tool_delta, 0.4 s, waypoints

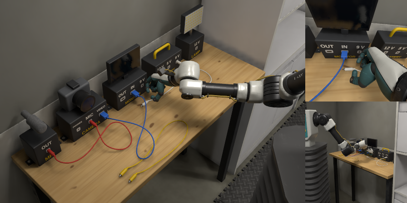R -4 982 1053, -43 87 -21, -44 0 90, 13, tips 17 27 107, 17 67 108, 6 43 74, -10 40 66, -22 39 59. Base. Camera 1018, 1 69 72, 100 -1 0

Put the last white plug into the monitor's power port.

R498501545499500498501t500499500i500500500m500500500r500500500l500500499 B500500500
